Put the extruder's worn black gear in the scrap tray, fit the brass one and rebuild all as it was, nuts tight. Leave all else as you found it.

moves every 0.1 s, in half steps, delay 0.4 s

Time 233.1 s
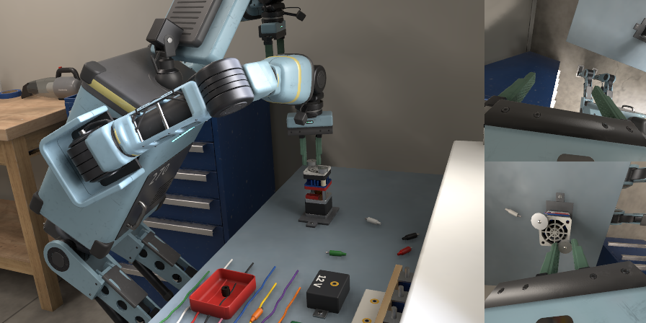C519 R536618568501600500401501514024e487552509 L522568663501600500466500406110e466538711

hold
R500488500
R500470500500502502500
R490456488500490502524
R473450466500470500500
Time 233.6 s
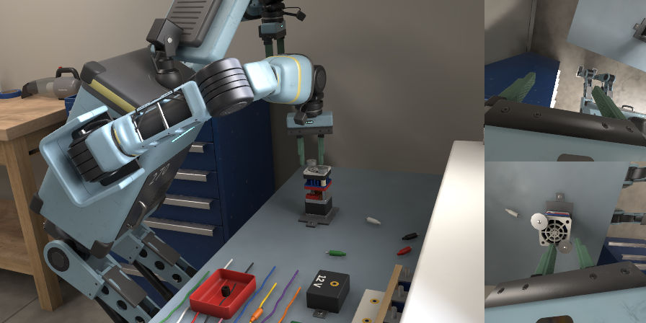C519 R536618568501600500401501514036e487552509 L522568663501600500466500406110e466538711

R458450445500454500500
R448456431500442500500
R442462426500434500500
R443464424500434500500e461512413
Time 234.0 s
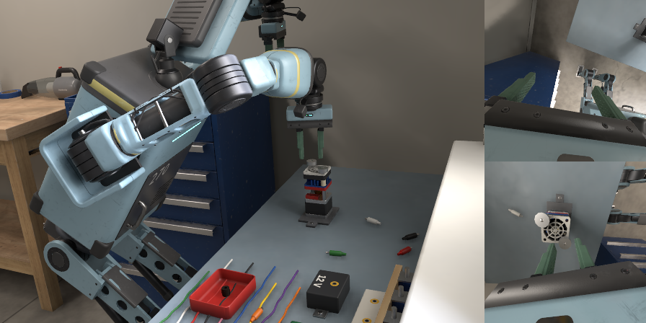C519 R535612567500600500401500512038e486550508 L522568663500600500466500406110e466538711

R451470436500444502500e466518428
R467480452500460502500
R480488473500476500500
R491496491500490500500
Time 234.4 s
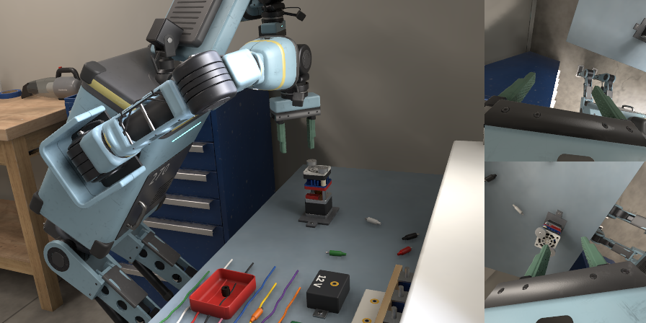C519 R524602553501600500405501470060e477546492 L522568663500600500466500406110e466538711

hold
R500500500
R500500500
hold
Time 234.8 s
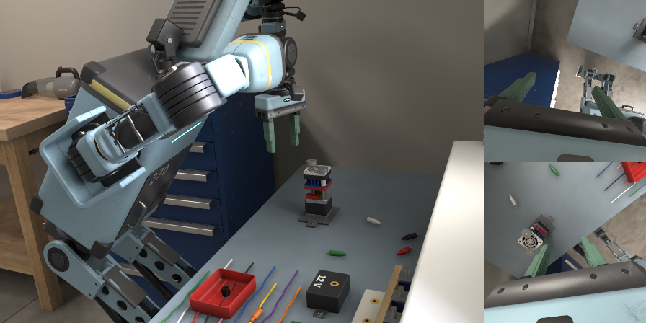C519 R516597542501600500419501441060e471548480 L522568663501600500466500406110e466538711

hold
hold
hold
hold
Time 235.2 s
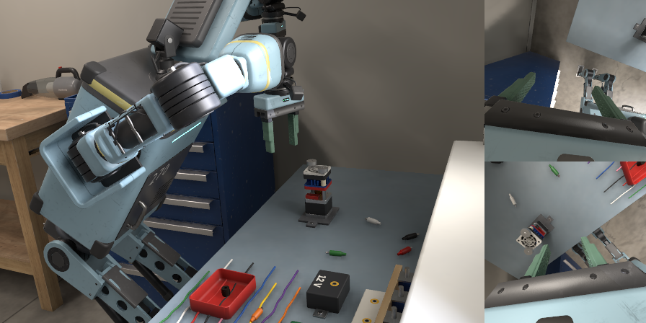C519 R516597542500600500419500441060e471548479 L522568663501600500466500406110e466538711

hold
hold
hold
hold
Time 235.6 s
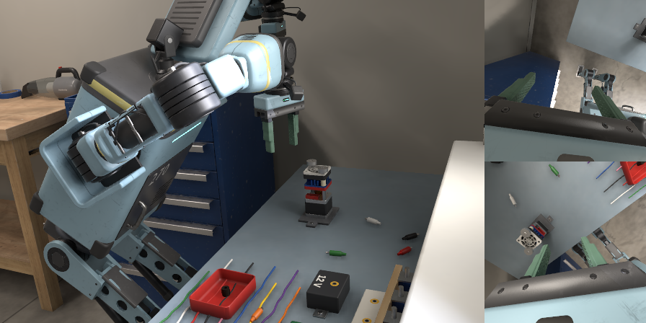C519 R516597542500600500419500441060e471548479 L522568663501600500466500406110e466538711

hold
hold
hold
hold
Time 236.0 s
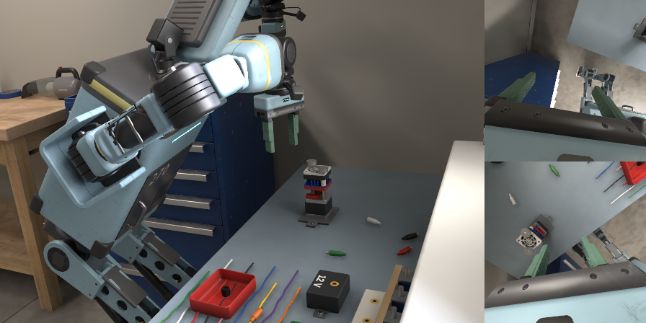C519 R516597542500600500419500441060e471548480 L522568663501600500466500406110e466538711

done
